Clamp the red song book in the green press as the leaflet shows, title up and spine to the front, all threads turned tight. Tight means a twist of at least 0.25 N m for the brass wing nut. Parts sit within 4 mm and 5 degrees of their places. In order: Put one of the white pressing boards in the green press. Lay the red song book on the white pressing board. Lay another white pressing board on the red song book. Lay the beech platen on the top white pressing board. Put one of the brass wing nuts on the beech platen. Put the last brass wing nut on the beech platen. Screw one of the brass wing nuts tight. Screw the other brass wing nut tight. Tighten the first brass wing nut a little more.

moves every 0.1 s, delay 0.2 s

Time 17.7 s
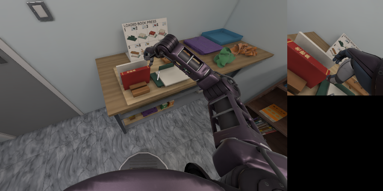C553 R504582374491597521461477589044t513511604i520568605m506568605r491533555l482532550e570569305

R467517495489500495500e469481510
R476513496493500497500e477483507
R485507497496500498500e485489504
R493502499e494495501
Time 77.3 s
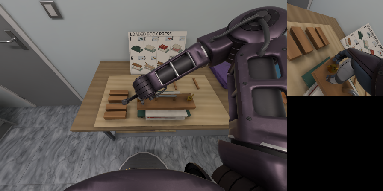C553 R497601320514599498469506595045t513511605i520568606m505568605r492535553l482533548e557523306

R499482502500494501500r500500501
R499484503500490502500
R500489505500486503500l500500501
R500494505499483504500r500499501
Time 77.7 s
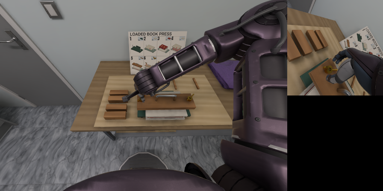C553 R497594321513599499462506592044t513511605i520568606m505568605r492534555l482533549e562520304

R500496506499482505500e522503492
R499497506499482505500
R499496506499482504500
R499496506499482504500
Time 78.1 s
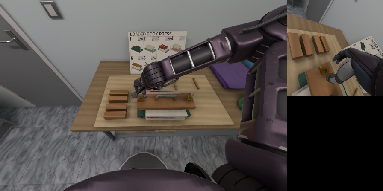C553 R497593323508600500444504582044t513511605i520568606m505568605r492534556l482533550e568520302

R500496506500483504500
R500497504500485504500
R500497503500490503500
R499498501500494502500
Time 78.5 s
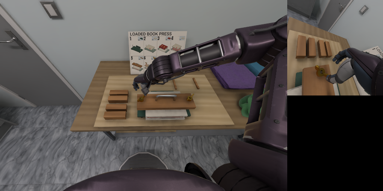C553 R497591326502600500426501567044t513511605i520568606m505568605r492534556l482533550e574522299

hold
hold
hold
hold
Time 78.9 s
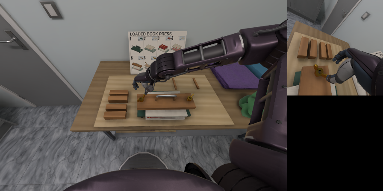C553 R497590327500600500421499561044t513511605i520568606m505568605r492534556l482533550e576522298

Ri500501500
Rt515508500i500509500m500505501r500500501
Rt537526493i501528494m500517503r500500514l501498505
Rt544545479i502542484m499540496r497524541l497508527
Rt529557466i502537481m499547487r494567538l489538537
Rt497555462i501523484m499540480r494583512l482566517
Rt486535476i500511490l484560496
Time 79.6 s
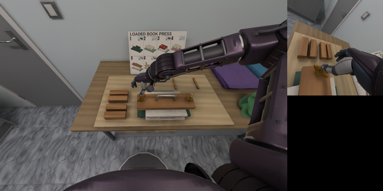C553 R497590327500600500421499561045t548533599i521595600m505587608r491534574l483532559e576522298

Rt488515490m499509491l492533486
Rt496500501i497492508m499494504r500504497l500509493
Rt498487508i492466522m499457518r501477512l503494504
Rt491475511i493439523m500421501r504436507l507466513
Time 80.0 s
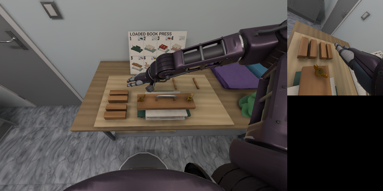C553 R497590327500600500421499561024t549586563i522618584m504627588r485616587l464599575e576522298

Rt482466506i495438512m502424472r506424479l513439496
Rt474465497i500454500m502454458r505446457l513444471
Rt480476494i501478497r503479462
Rt489486496l503492479
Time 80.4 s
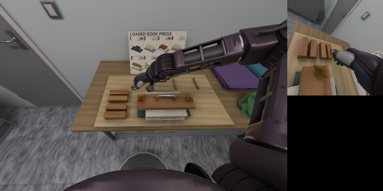C553 R497590327500600500421499561000t539564574i514564608m503550592r489555594l477565587e576522298

Rt495494497i500496499m500500497l503500494
R499501500t498497499l502500496
R499507499500500499500r500500499
R499514499t499499500
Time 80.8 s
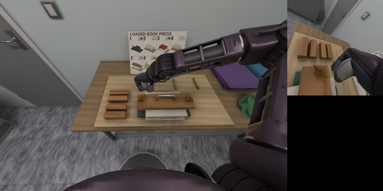C553 R497590327500600500421499561000t520539568i514543605m505536563r492534556l480532553e576522298

R498518499499499499500l500500499
R501517499
R509510496e509504497
R517504492e516501491
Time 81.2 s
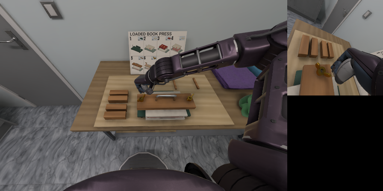C553 R496595327501600500420500561000t518537568i514541605m505537563r492534555l482532551e576525300

R517500485e518500489
R511500480e515502491
R501500476e507503496
R492500476500500500500i501496499e499503502
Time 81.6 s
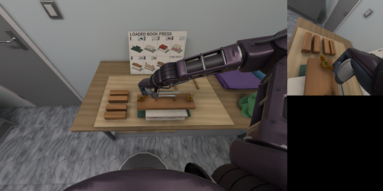C553 R502598324500600500420501560000t518537568i514543605m505537563r492534555l481532550e580527298

R483500480e489502508
R477500487i501495499
R474500497
R475500507
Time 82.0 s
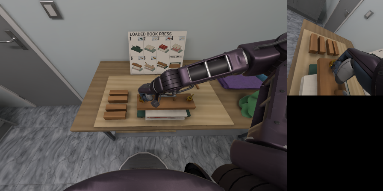C553 R500598316500600500420500561000t518537568i514541605m505537563r492534555l481532550e580528298

R482501517i500501500
R490500522
R500500524i499503501
R509500522i499505502
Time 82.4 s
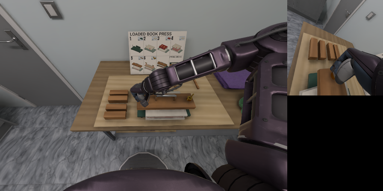C553 R492598318501600500420501560000t518537568i516535602m505537563r492534555l481532550e572528303

R517500515
R522500508i499505502e517497490
R523500498i499504502e520497488
R520500488
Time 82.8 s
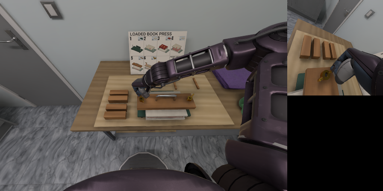C553 R494598326500600500420501560000t518537568i515537603m505537563r492534555l481532550e574527302

R514500480i500499500
R506501476i500499500
R495501475i500498499
R486500478i500497499
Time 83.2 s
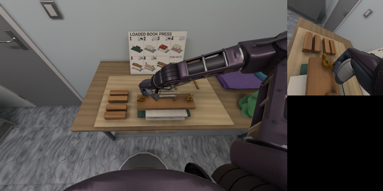C553 R503598322500600500420500560000t518537568i514544606m505537563r492534555l481532550e582528297

R479500485i500496499
R475500493i500498499
R474500503i500499500
R478500512
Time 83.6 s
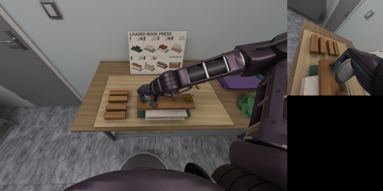C553 R499598315500600500420500561000t518537568i514540605m505537563r492534555l481532550e579529299

R486500520i500501501e485496506
R496500524i499502501
R506500523i499504501
R514500519i499503501
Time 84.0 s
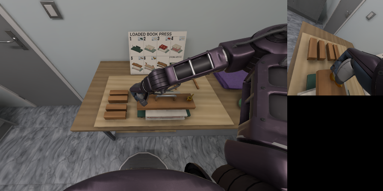C553 R491598320501600499420501560000t518537568i515537604m505537563r492534555l481532550e571528303

R520500511i499504501
R523500502i499502501
R522500491
R517500483i500501500
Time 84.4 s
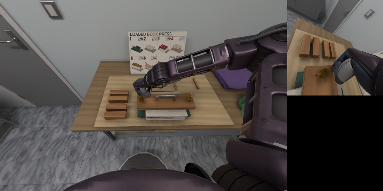C553 R497599327500600500420500560000t518537568i514541605m505537563r492534555l481532550e577528300

R508500477
R499501475i500498499
R490501477
R482500482e486499509
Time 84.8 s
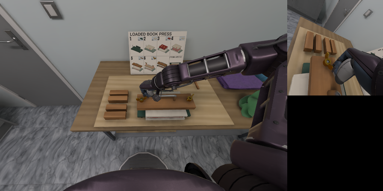C553 R503599322500600500420500560000t518537568i514543605m505537563r492534555l481532550e582528297

R476500490
R474500498
R476500509i500501500
R483500518
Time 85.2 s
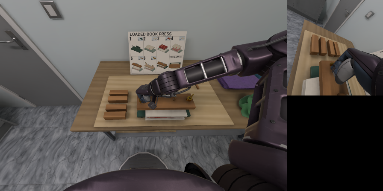C553 R496599315500600500420500560000t518537568i515538604m505537563r492534555l481532550e575529301

R492500523
R502500524
R511500520i499503501
R518500514
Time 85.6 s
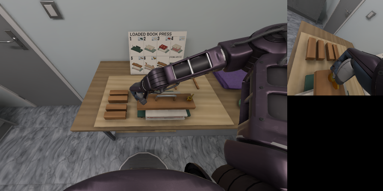C553 R491599321501600499420501560000t518536568i515537603m505537563r492534555l481532550e572529303

R522500505i499504501
R523500496i499504501e520498487
R519500486i499504501e520497487
R513500480i499505501
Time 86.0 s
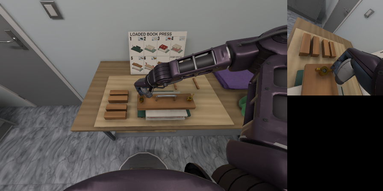C553 R497599326500600500420500560000t518537568i515539604m505537563r492534555l481532550e577528301

R503500476
R494500476
R484500479i499501500
R478500486
